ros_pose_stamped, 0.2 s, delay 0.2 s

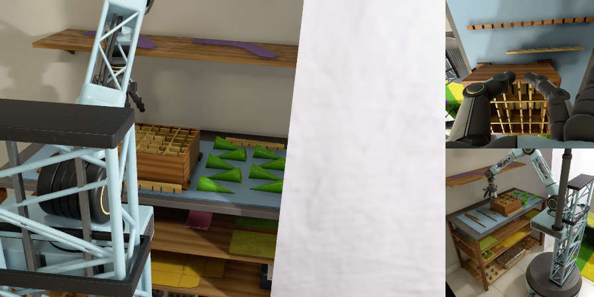R 732 135 164, -3 3 -100, 99 -16 -3, 15, tips 0 -20 176, 30 124 157, 0 18 178, -30 124 157. Base. Camera -720 -345 781, 90 7 -43, 9 -99 4
pose: {position: {x: 0.7319, y: 0.1350, z: 0.1637}, orientation: {x: -0.763, y: -0.646, z: 0.001, w: 0.020}}
gripper: {position: 0.0147}
thumb: {thumb_x: 0.0000, thumb_y: -0.0197, thumb_z: 0.1757}
index: {index_x: 0.0303, index_y: 0.1242, index_z: 0.1573}
middle: {middle_x: 0.0000, middle_y: 0.0183, middle_z: 0.1783}
ring: {ring_x: -0.0303, ring_y: 0.1243, ring_z: 0.1569}
base: {forward: 0.0000, left: 0.0000, turn_left: 0.000}

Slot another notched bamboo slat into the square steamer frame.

pose: {position: {x: 0.7598, y: 0.2027, z: 0.1443}, orientation: {x: -0.555, y: -0.830, z: -0.050, w: 0.004}}
thumb: {thumb_x: 0.0000, thumb_y: -0.0195, thumb_z: 0.1756}
index: {index_x: 0.0303, index_y: 0.1245, index_z: 0.1570}
middle: {middle_x: 0.0000, middle_y: 0.0182, middle_z: 0.1784}
ring: {ring_x: -0.0303, ring_y: 0.1244, ring_z: 0.1569}
base: {forward: 0.0001, left: 0.0000, turn_left: 0.000}
